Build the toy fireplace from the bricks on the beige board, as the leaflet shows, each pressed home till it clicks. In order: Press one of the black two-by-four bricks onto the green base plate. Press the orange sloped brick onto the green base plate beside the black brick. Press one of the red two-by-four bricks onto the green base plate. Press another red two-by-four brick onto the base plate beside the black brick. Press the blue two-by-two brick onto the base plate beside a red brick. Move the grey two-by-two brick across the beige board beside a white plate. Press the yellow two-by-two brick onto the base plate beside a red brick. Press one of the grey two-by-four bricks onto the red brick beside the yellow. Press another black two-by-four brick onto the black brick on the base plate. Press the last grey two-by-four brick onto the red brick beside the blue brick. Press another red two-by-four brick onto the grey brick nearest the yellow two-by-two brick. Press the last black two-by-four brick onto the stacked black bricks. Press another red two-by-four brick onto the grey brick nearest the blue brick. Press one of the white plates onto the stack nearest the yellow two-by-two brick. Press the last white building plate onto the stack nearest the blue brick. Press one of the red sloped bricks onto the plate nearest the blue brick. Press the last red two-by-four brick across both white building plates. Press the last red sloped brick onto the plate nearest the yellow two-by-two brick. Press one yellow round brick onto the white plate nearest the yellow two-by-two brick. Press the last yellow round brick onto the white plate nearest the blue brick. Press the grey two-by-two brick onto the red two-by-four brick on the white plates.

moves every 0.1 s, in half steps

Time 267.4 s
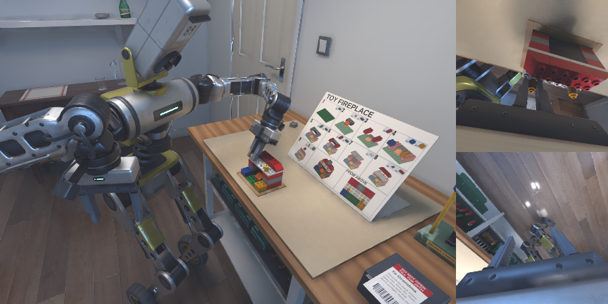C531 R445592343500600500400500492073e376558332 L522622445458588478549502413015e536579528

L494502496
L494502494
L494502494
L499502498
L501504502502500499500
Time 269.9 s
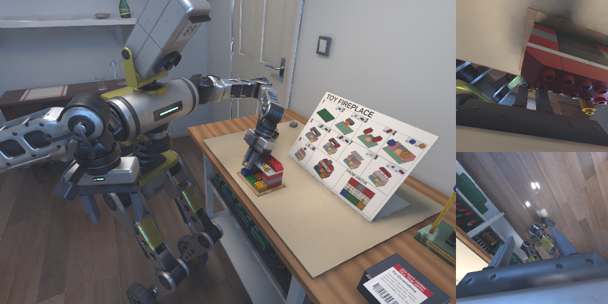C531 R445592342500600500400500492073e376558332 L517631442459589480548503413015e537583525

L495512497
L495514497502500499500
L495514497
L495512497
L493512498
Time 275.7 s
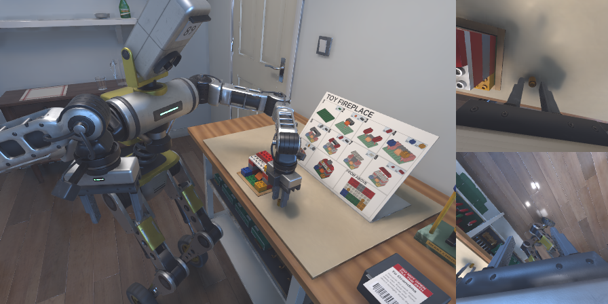C531 R445592342500600500400500492073e376558332 L542639405500600500545500411031e546583477

L505508503
L502508499
L500506500
hold
hold
L500500500500502500469
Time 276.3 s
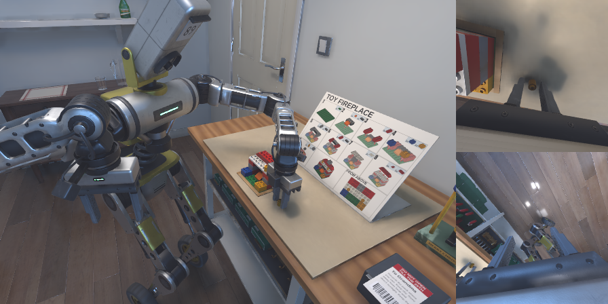C531 R445592342500600500400500492073e376558332 L542640405500600500545500411031e546584477

hold
hold
hold
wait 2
L500482500
L494464502
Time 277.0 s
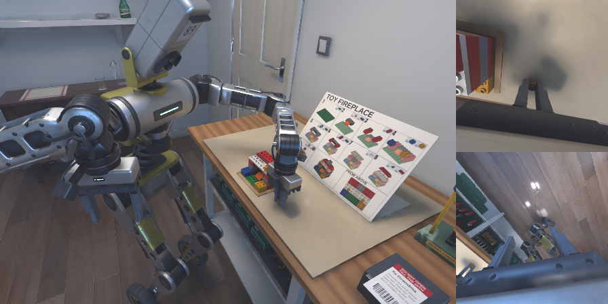C531 R445592342500600500400500492073e376558332 L542639405500600500545500410015e546583477

L469458514
L442460529e506476517
L426452551e506474532
L422446570
L434444589
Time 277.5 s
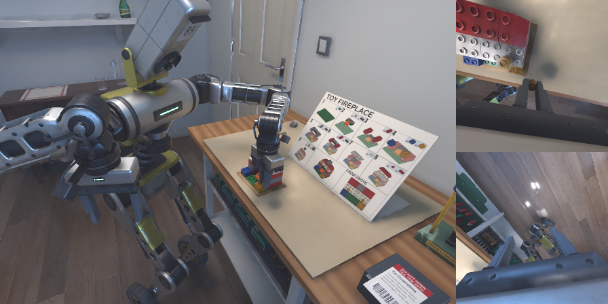C531 R445592342500600500400500492073e376558332 L527626415500600499544499410015e548577484

L453448601503498501500
L480456612
L501470613
L513494592
L516514562
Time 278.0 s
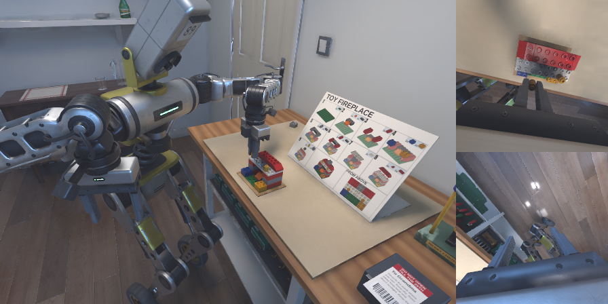C531 R445592343500600500400500492073e376559332 L523617442500600499545499411015e545574510

L510518530
L503512510
hold
hold
hold
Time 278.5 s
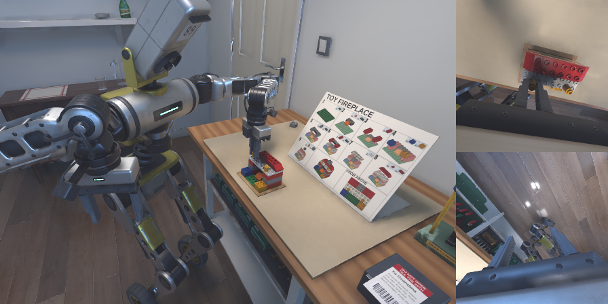C531 R445592342500600500400500492073e376559332 L524620446500600500545500411015e543575515

L503510501
L505520503
L502516506
L496506508
L498506501
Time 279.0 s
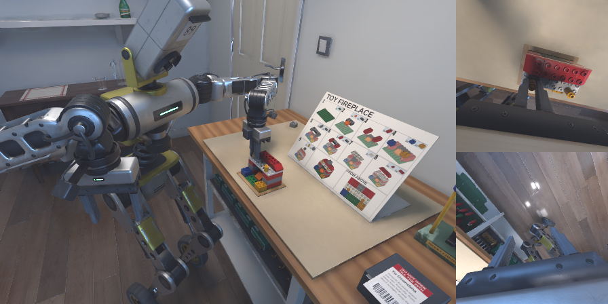C531 R445592342500600500400500492073e376558332 L525622447500600499545499411015e543575516

L502506493
L497506499
L494506506
L494506502
L500506494
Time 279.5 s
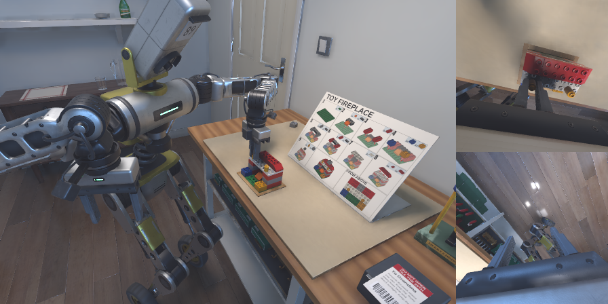C531 R445592343500600500400500492073e376559332 L524622446500600500545500411015e543576516

L501512496
L501516502
L501514504
hold
hold
L501508502
